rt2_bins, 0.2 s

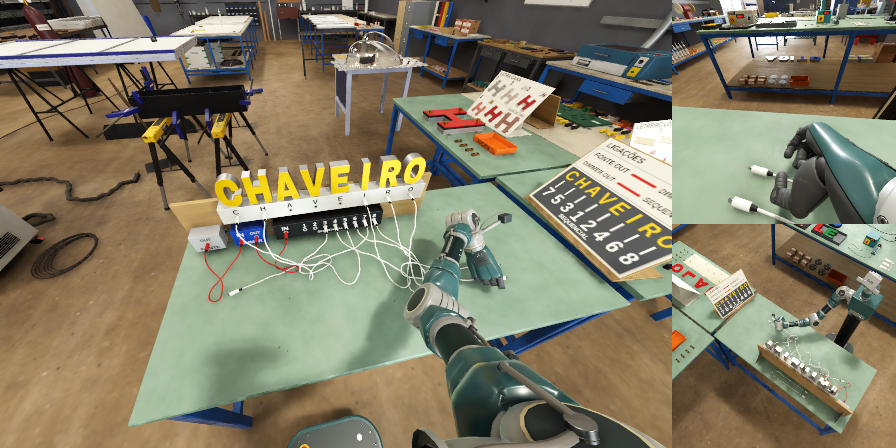R 405 -591 34, -3 -60 -80, -98 16 -9, 10, tips 17 29 106, 18 65 108, 7 43 74, -10 40 66, -21 39 60. Base. Head -11 46. Camera 133 -21 666, 68 -14 -72, -20 -98 0

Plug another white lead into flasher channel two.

0 128 128 126 128 128 128 228 128 128 128 128 128 128 128 128 128 128 128 128 128 128 128 128 128 128 128 128
